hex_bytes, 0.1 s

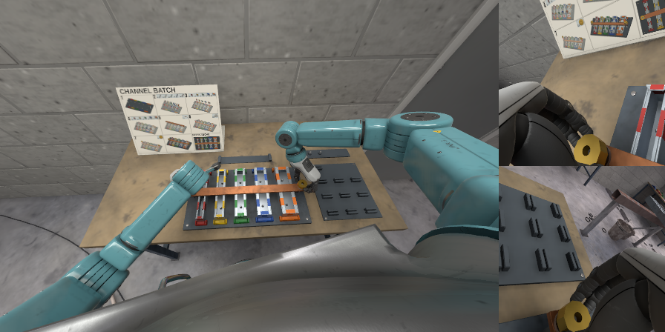R 206 558 308, 0 100 0, 71 -1 -71, 30, tips 15 21 125, 22 67 126, 4 66 126. L -227 557 287, 0 100 -1, 84 0 -55, 30, tips 15 -22 125, 22 -68 126, 4 -67 126. Base. Head -15 55. Camera 638, 0 82 57, 100 0 0

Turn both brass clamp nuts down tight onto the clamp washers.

7FD7FA7FD7FC8009E1DC880C8897CD8017BE7E87FF7E37EA8068048008057FE9D8DEA80E77D7D68008557E880082F7F5800800800800800
